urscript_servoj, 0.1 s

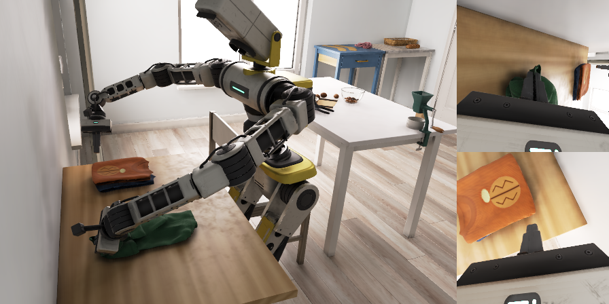R joints 72 63 -93 53 -51 68 -94, 497 -445 74, 18 50 -85, 94 -33 1, 0. L joints 76 27 -108 50 -30 44 -27, 599 115 48, 20 -69 -70, -35 -71 61, 3. Torso joints 371. Base. Camera 713 1041 710, -44 -80 -41, -88 47 3
servoj([1.2553, 1.0973, -1.6147, 0.9184, -0.8835, 1.1949, -1.6489]) # right
rq_move(255) # right
servoj([1.3219, 0.4742, -1.8870, 0.8659, -0.5299, 0.7729, -0.4691]) # left
rq_move(249) # left
set_torso([0.371])
set_base([0.000, 0.000, 0.0000])

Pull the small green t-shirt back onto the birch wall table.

servoj([1.2367, 1.0832, -1.6119, 0.9034, -0.8768, 1.1835, -1.6603]) # right
servoj([1.3222, 0.4742, -1.8875, 0.8662, -0.5299, 0.7727, -0.4678]) # left
rq_move(255) # left
